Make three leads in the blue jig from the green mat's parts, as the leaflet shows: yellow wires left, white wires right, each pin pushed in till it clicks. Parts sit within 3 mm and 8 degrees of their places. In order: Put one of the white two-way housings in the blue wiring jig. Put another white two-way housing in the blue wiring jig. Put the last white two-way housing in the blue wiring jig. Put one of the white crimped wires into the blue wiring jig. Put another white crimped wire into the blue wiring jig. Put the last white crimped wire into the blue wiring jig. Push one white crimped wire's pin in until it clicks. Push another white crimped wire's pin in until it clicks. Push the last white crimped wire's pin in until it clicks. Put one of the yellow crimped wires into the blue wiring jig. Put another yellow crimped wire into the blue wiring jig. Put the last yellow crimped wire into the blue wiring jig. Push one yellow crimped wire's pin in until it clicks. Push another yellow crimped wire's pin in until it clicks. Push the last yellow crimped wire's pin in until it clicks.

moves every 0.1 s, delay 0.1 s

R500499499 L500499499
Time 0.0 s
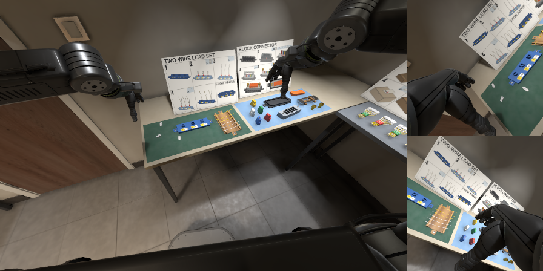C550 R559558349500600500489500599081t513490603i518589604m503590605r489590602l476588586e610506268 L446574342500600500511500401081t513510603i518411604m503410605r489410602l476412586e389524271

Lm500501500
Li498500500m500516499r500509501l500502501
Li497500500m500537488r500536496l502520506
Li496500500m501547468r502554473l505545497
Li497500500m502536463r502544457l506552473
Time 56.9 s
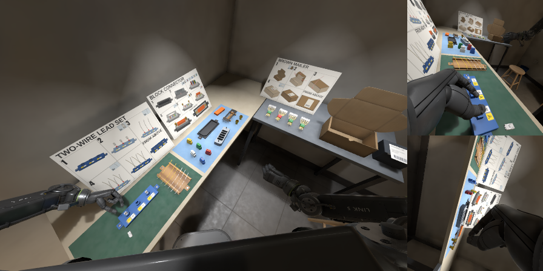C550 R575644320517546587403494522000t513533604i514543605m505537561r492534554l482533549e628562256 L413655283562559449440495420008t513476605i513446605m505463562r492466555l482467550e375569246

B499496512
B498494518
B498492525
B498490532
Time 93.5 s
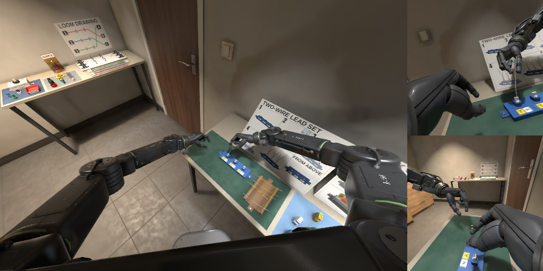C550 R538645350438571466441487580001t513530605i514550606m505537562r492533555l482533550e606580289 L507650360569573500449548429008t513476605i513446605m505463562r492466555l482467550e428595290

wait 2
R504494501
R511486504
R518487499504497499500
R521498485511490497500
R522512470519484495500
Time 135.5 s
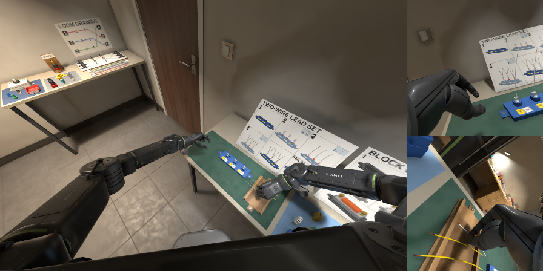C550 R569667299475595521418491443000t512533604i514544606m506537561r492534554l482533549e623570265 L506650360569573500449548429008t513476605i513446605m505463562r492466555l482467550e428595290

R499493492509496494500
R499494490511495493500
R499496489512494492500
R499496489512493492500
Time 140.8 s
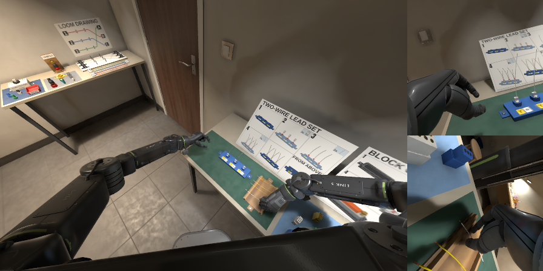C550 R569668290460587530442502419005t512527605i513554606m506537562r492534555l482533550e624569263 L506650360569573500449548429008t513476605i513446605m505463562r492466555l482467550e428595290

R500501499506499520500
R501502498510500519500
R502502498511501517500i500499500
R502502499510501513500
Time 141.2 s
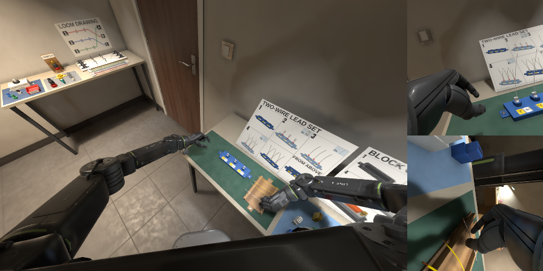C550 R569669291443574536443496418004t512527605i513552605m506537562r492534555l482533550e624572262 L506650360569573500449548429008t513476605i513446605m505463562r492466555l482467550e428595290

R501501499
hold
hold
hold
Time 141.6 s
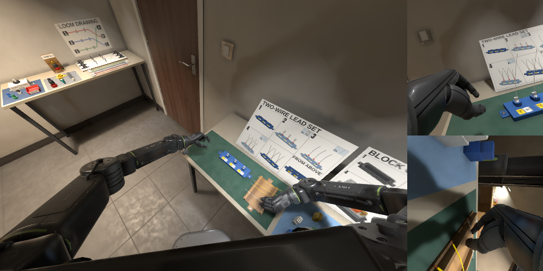C550 R569669291439568540443497418004t512527605i513552606m506537562r492534555l482533550e624573261 L506650360569573500449548429008t513476605i513446605m505463562r492466555l482467550e428595290

hold
Rt500504500i500497500
Rt500506500i501494500
hold
Rt500506500i501494500
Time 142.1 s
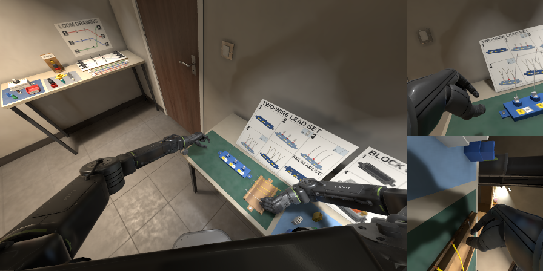C550 R569669291439568540443497418000t512531605i513548606m506537562r492534555l482533550e624573261 L506650360569573500449548429008t513476605i513446605m505463562r492466555l482467550e428595290

Rt500502499i500497499
Rt500502499i500497499
Rt501504499i501495499m500500499r500500499l500500499
hold
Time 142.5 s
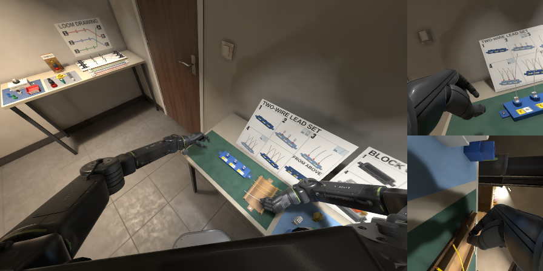C550 R569669291439568540443497418000t512533605i514543605m506537562r492534555l482533550e624573261 L506650360569573500449548429008t513476605i513446605m505463562r492466555l482467550e428595290

Ri500499500
hold
hold
R499496500
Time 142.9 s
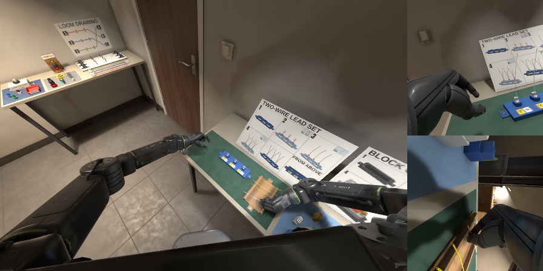C550 R569669291439568540443497418000t513534605i514544606m506537561r492534554l482533549e624573261 L506650360569573500449548429008t513476605i513446605m505463562r492466555l482467550e428595290

R499493499
R499488499
R499485499
R500483499
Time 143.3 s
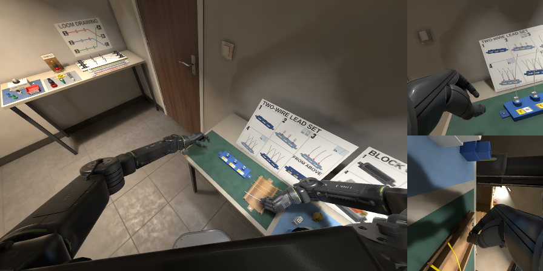C550 R569666291439568540443497418000t513534605i514544606m506537561r492534554l482533549e625571261 L506650360569573500449548429008t513476605i513446605m505463562r492466555l482467550e428595290

R499484499
hold
R499493499
hold
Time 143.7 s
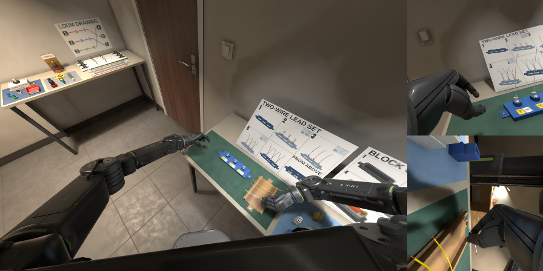C550 R569663291439568540443497418000t513534605i514544606m506537561r492534554l482533549e625569260 L506650360569573500449548429008t513476605i513446605m505463562r492466555l482467550e428595290

hold
hold
hold
R498497503496503500500
R497494507490508500500
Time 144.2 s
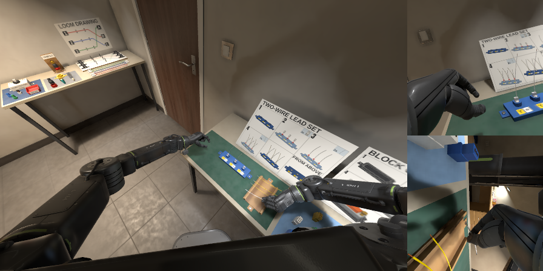C550 R569662291439568540443497418000t513534605i514544606m506537561r492534554l482533549e626568259 L506650360569573500449548429008t513476605i513446605m505463562r492466555l482467550e428595290

R496489513482514500500
R495485517475519499500
R494482521471522499500
R493481522469524499500
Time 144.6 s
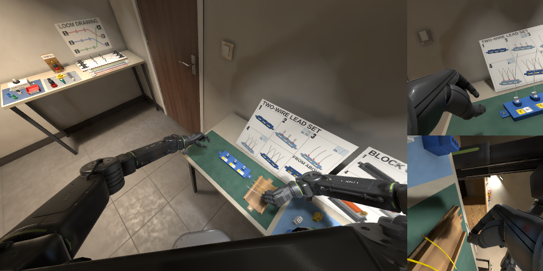C550 R568659296446577533429480432000t513534605i514544606m506537561r492534554l482533549e625568260 L506650360569573500449548429008t513476605i513446605m505463562r492466555l482467550e428595290

R493481523468524499500
R493481523467525499500
R493482523467524499500
R493482523468525499500
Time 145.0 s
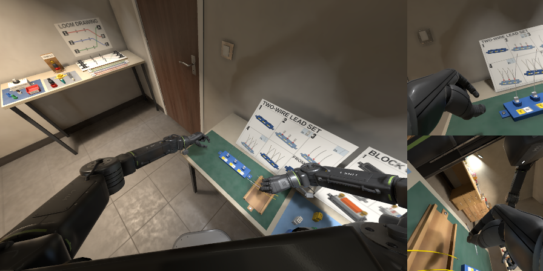C550 R566653302454587517415462463000t513534605i514544606m506537561r492534554l482533549e625567262 L506650360569573500449548429008t513476605i513446605m505463562r492466555l482467550e428595290

R494482523468525499500
R494482524468525499500e498496509
R494482523468524499500
R494482524468524499500
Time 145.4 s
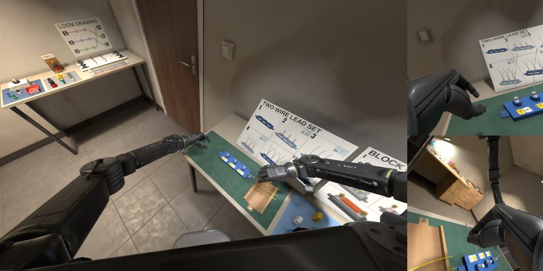C550 R565649308457590501410457496000t513534605i514544606m506537561r492534554l482533549e625567264 L506650360569573500449548429008t513476605i513446605m505463562r492466555l482467550e428595290

R494483524468524499500
R495483524468525499500
R495483523468525498500
R495483523468525498500
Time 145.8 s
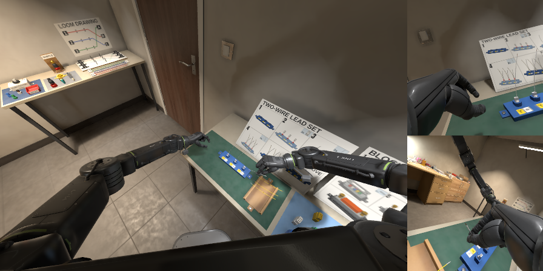C550 R564643316455587479414465538000t513534605i514544606m506537561r492534554l482533549e624566267 L506650360569573500449548429008t513476605i513446605m505463562r492466555l482467550e428595290

R495483523468525499500
R495483522468525499500
R495485520470523499500
R495487518474520499500
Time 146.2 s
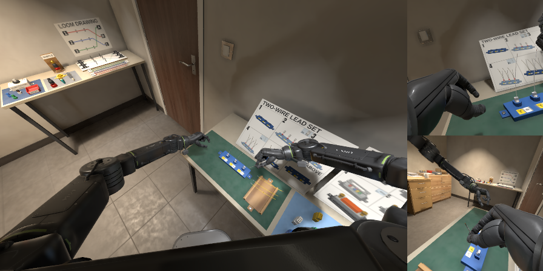C550 R562638323448577463428484567000t513534605i514544606m506537561r492534554l482533549e623565270 L506650360569573500449548429008t513476605i513446605m505463562r492466555l482467550e428595290

R493494518480515499500
R490500517487511499500
R487506516493506500500
R487508513
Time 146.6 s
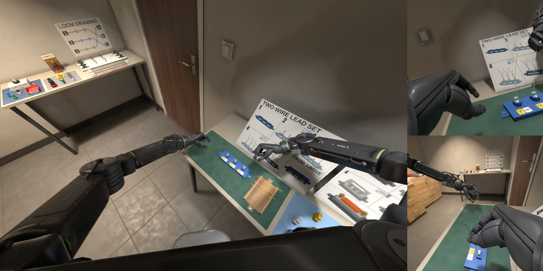C550 R560637328443570457438498578000t513534605i514544606m506537561r492534554l482533549e621565273 L506650360569573500449548429008t513476605i513446605m505463562r492466555l482467550e428595290

R490506509499501500500
hold
hold
hold
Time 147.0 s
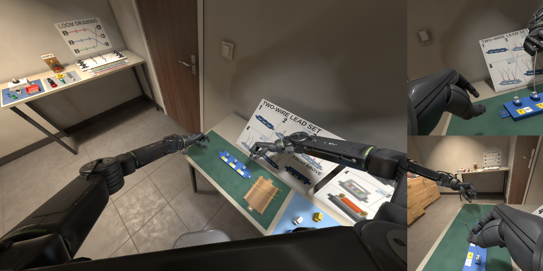C550 R557639331443569456439499579000t513534605i514544606m506537561r492534554l482533549e620567276 L506650360569573500449548429008t513476605i513446605m505463562r492466555l482467550e428595290

hold
R499502499499500500500
R499505499498501501500
R499507499498501502500
R499508499498501502500
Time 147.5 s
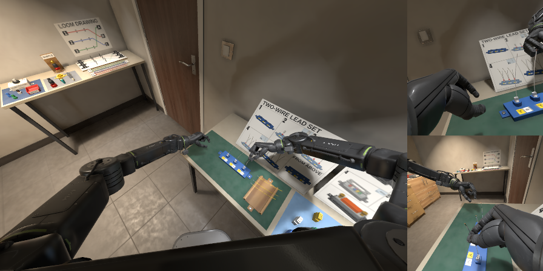C550 R557640331442568456439500579000t513534605i514544606m506537561r492534554l482533549e619568277 L506650360569573500449548429008t513476605i513446605m505463562r492466555l482467550e428595290

R499507499
R499505499498500501500
R500503499
hold
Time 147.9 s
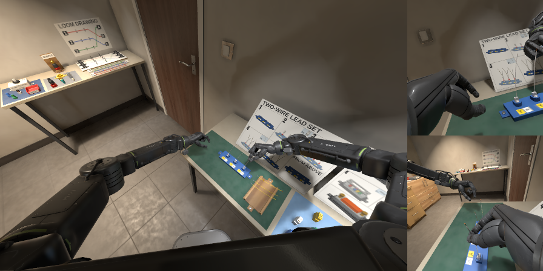C550 R557642331441567455439500579000t513534605i514544606m506537561r492534554l482533549e618569277 L506650360569573500449548429008t513476605i513446605m505463562r492466555l482467550e428595290

hold
hold
R498500499501498500500
R498501499501495499500
R498502500
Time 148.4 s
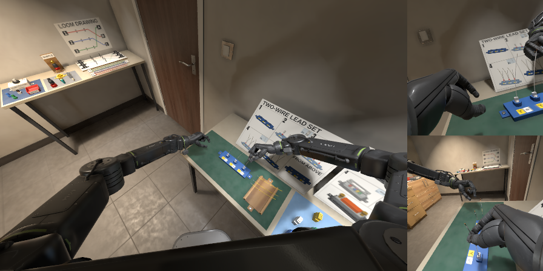C550 R557642331441566454438500578000t513534605i514544606m506537561r492534554l482533549e618570278 L506650360569573500449548429008t513476605i513446605m505463562r492466555l482467550e428595290

R499504500
R499505499
R499505498
R499505498
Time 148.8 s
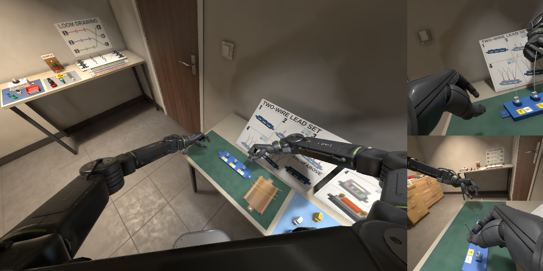C550 R557644331443567452436500577000t513534605i514544606m506537561r492534554l482533549e617571279 L507650360569573500449548429008t513476605i513446605m505463562r492466555l482467550e428595290

R499504499
R499503499
hold
hold
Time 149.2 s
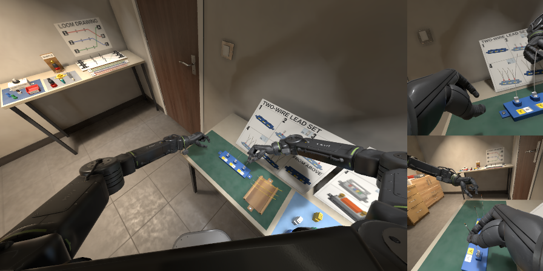C550 R557645331443567452436500577000t513534605i514544606m506537561r492534554l482533549e616572280 L506650360569573500449548429008t513476605i513446605m505463562r492466555l482467550e428595290

hold
Rt500503499
Rt500501500i500499500
Rt500499500i500501500
Rt500499500i500502500
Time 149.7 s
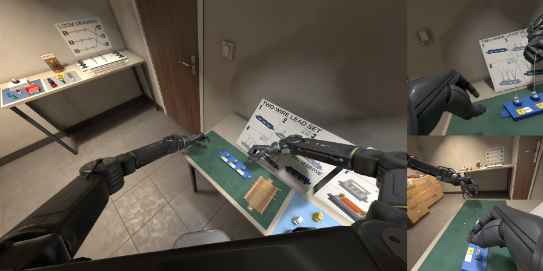C550 R557645331443567452436500577000t512534605i514544606m506537561r492534554l482533549e616572280 L506650360569573500449548429008t513476605i513446605m505463562r492466555l482467550e428595290

Rt500498499
Rt500497500i499503500
Rt500494500i499507500
Rt500494500m500500501r500500501l500500501
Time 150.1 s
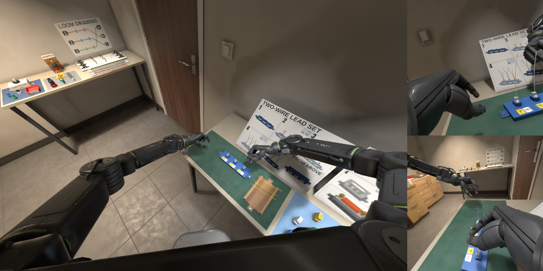C550 R557645331443567452436500577000t512532605i513546606m506537561r492534554l482533549e616572280 L506650360569573500449548429008t513476605i513446605m505463562r492466555l482467550e428595290

hold
hold
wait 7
R501497501
R503494503
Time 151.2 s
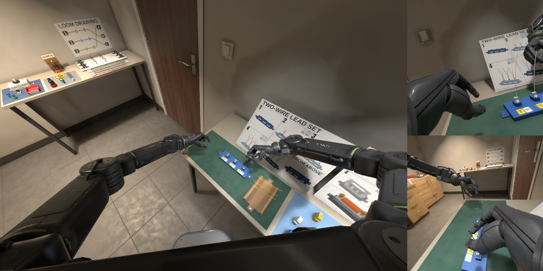C550 R557645331443567452436500577005t512526605i513552606m506537562r492534555l482533550e616572280 L506650360569573500449548429008t513476605i513446605m505463562r492466555l482467550e428595290

R507490506
R510487508
R510486508
R508488506
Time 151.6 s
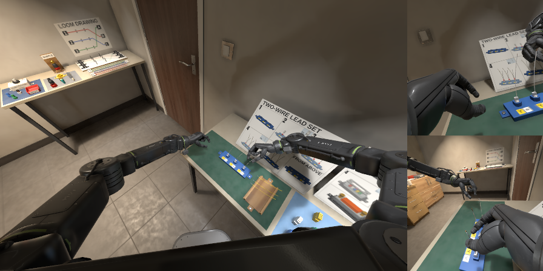C550 R559643333443567452436500577005t512526605i513552606m506537562r492534555l482533550e617571280 L506650360569573500449548429008t513476605i513446605m505463562r492466555l482467550e428595290

R505492503
hold
hold
hold
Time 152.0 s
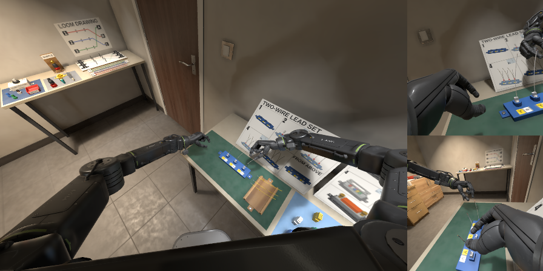C550 R561640334443567452436500577005t512526605i513552606m506537562r492534555l482533550e617570280 L506650360569573500449548429008t513476605i513446605m505463562r492466555l482467550e428595290

hold
R490490499502499505500
R479480500505498510500
R464464500510497519500
R453452500514497525500
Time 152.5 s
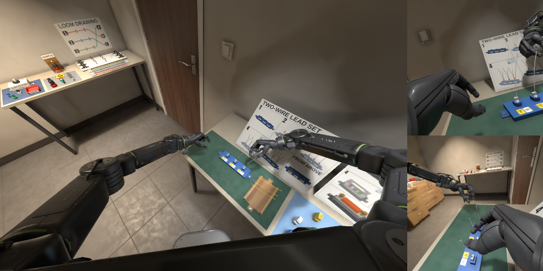C550 R558637335440565453435495576005t512526605i513552606m506537562r492534555l482533550e617570279 L506650360569573500449548429008t513476605i513446605m505463562r492466555l482467550e428595290

R448442500517499530500e499505500
R448437501518501533500
R452434503519504534500
R457434504519508535500
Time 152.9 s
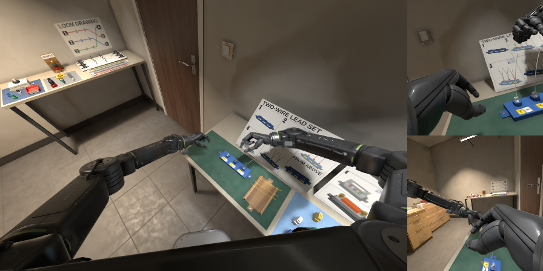C550 R542620336423552462440463571005t512526605i513552606m506537562r492534555l482533550e617571279 L506650360569573500449548429008t513476605i513446605m505463562r492466555l482467550e428595290

R464435506518512534500
R471437508517516534500
R479440510516519532500
R487444512514522531500
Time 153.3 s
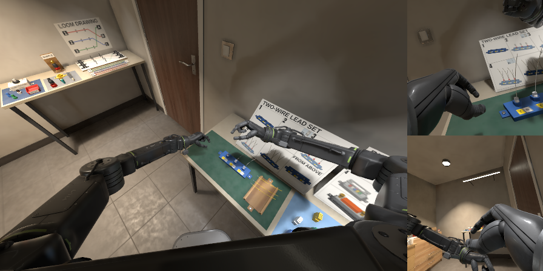C550 R532602338407530478463435567006t512526605i513552606m506537562r492534555l482533550e617575277 L507650360569573500449548429008t513476605i513446605m505463562r492466555l482467550e428595290

R495450514512526529500
R503456515509529527500
R510463517506531525500
R517470518504533523500
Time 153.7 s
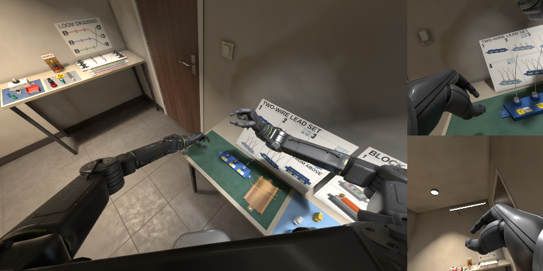C550 R529584343400501504501420560006t512526605i513552606m506537562r492534555l482533550e616581274 L507650360569573500449548429008t513476605i513446605m505463562r492466555l482467550e428595290

R523479518501535521500e490529486
R529487518498536519500
R534497518494536517500
R537506517490536515500
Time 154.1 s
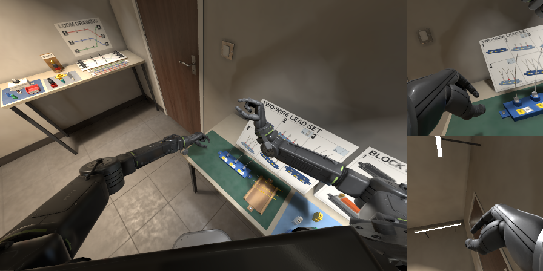C550 R537575351412477542543424549006t512526605i513552606m506537562r492534555l482533550e613591268 L507650360569573500449548429008t513476605i513446605m505463562r492466555l482467550e428595290

R540517515487536513500
R541527512483536512500
R541537510480535510500e488523481
R539546507476533508500
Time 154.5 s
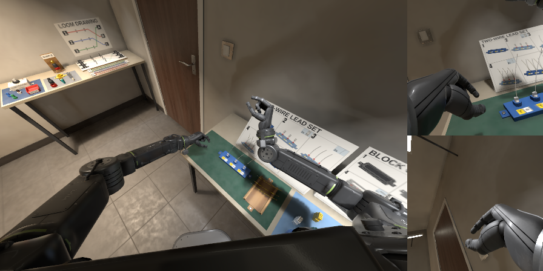C550 R548579357434473570567436539006t512526605i513552606m506537562r492534555l482533550e610597264 L507650360569573500449548429008t513476605i513446605m505463562r492466555l482467550e428595290

R535556504472529506500
R530564501469526504500
R523568498467521503500
R515568496467516501500
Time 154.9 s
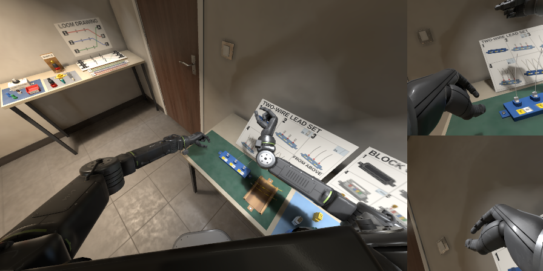C550 R562598360464495593583453529006t512526605i513552606m506537562r492534555l482533550e606604257 L507650360569573500449548429008t513476605i513446605m505463562r492466555l482467550e429595290

R509563495471511500500e492509494
R504555495477507500500
R502543495485504500500
R501532497
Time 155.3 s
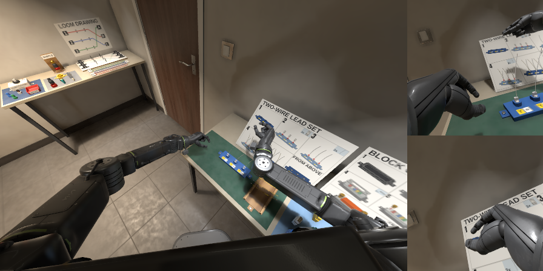C550 R566618359476522594587462531006t512526605i513552606m506537562r492534555l482533550e604607255 L507650360569573500449548429008t513476605i513446605m505463562r492466555l482467550e429595290

R500519497
hold
hold
R499500499
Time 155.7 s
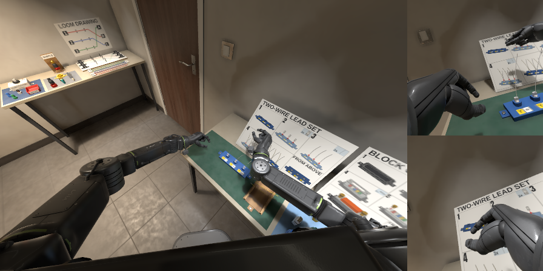C550 R566624358477527593588464532006t512526605i513552606m506537562r492534555l482533550e603608254 L507650360569573500449548429008t513476605i513446605m505463562r492466555l482467550e429595290

hold
hold
R500505499500501499500
R500510499
R500511499
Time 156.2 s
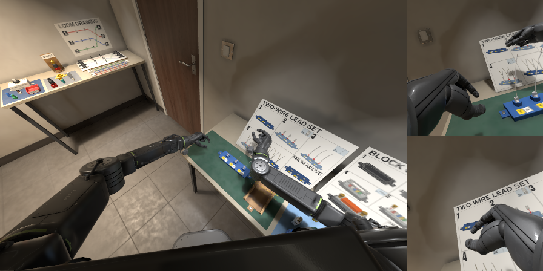C550 R566626358477527594588464532006t512526605i513552606m506537562r492534555l482533550e602609254 L507650360569573500449548429008t513476605i513446605m505463562r492466555l482467550e429595290

R499509499
R498505499
R496502499
R495501500
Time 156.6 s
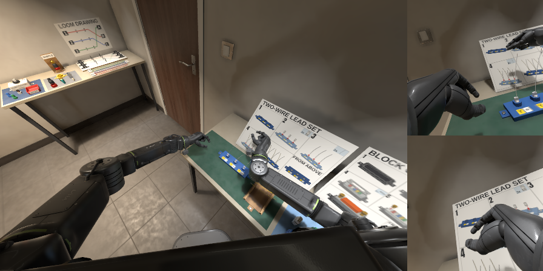C550 R566628358478527594588463532006t512526605i513552606m506537562r492534555l482533550e601609254 L507650360569573500449548429008t513476605i513446605m505463562r492466555l482467550e429595290

R494501501
R494501501
R494501501
R495502500
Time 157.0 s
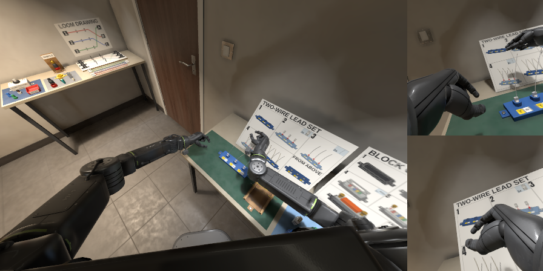C550 R564628359477528593588464532006t512526605i513552606m506537562r492534555l482533550e601610255 L507650360569573500449548429008t513476605i513446605m505463562r492466555l482467550e429595290

R496504500
R498506500
R498508500
R499509500
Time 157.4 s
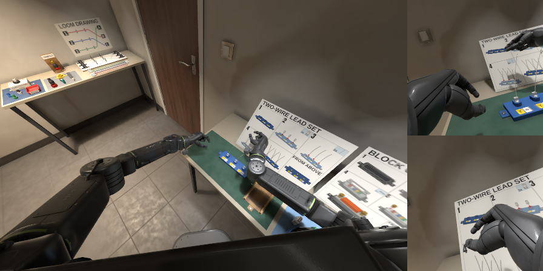C550 R563629359477530593588465533006t512526605i513552606m506537562r492534555l482533550e600611256 L507650361569573500449549429008t513476605i513446605m505463562r492466555l482467550e429595291

R499509501
hold
R499506501
hold
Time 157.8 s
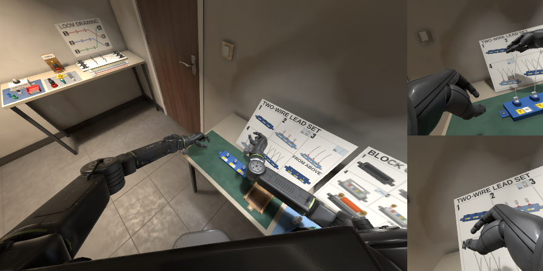C550 R563631360477532592587466534006t512526605i513552606m506537562r492534555l482533550e600611256 L507650361569573500449549429008t513476605i513446605m505463562r492466555l482467550e429595291

hold
hold
R500498501
R500491501
R499484503
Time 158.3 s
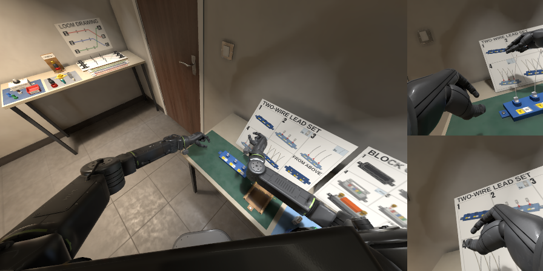C550 R563630359476533592587466535006t512526605i513552606m506537562r492534555l482533550e600611256 L507650361569573500449549429008t513476605i513446605m505463562r492466555l482467550e429595291

R496479506
R489480511
R482486515
R479493518e481508520
